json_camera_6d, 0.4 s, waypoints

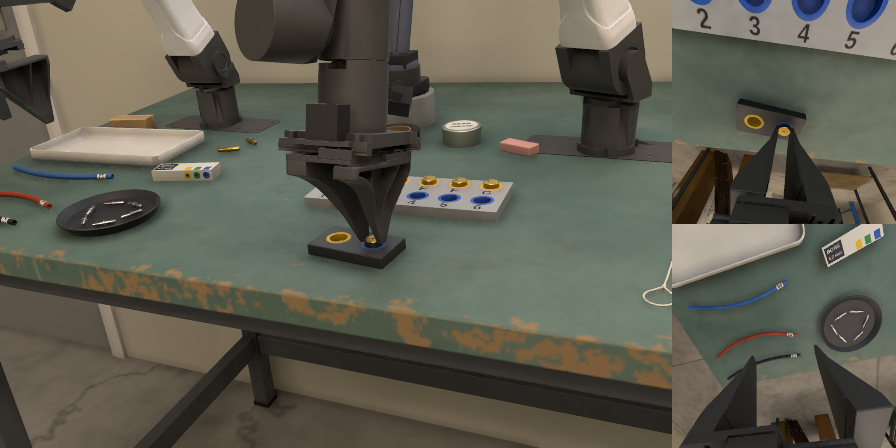R -370 -134 797, 11 89 44, 87 13 -48, 75. L 34 5 604, -2 98 19, 86 11 -49, 15. Camera 1077, -11 -91 -40
{"right": {"position": [-0.370, -0.134, 0.797], "rotation": [0.479, -0.435, 0.763, 0.871, 0.126, -0.475], "gripper": 0.075}, "left": {"position": [0.034, 0.005, 0.604], "rotation": [0.507, -0.156, 0.848, 0.862, 0.115, -0.494], "gripper": 0.015}}

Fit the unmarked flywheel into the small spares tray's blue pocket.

{"right": {"position": [-0.370, -0.134, 0.796], "rotation": [0.479, -0.435, 0.763, 0.871, 0.126, -0.475], "gripper": 0.075}, "left": {"position": [0.034, 0.005, 0.604], "rotation": [0.507, -0.152, 0.849, 0.862, 0.114, -0.494], "gripper": 0.032}}
